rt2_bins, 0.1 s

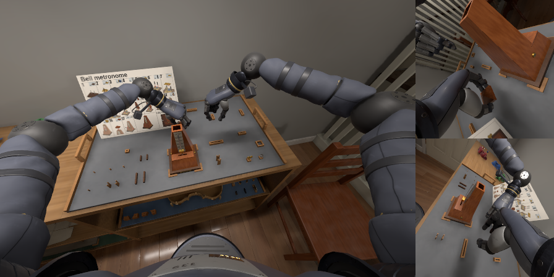R 554 -28 1027, 0 0 -100, 4 100 0, 13, tips 15 27 124, 15 66 125, 6 43 74, -10 40 66, -22 39 60. L 616 130 930, 25 -8 -96, 30 95 0, 35, tips 15 -20 124, 24 -70 125, 7 -70 125, -10 -43 56, -22 -42 51. Base. Head 0 50. Camera 128 0 1410, 64 0 -77, 0 -100 0

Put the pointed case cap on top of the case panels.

0 128 128 128 128 128 128 221 128 128 128 128 128 128 128 128 128 128 128 128 128 128 128 124 127 146 126 128 138 202 128 128 128 128 128 128 128 128 128 128 128 128 128 128 128 128 128 128 128 128
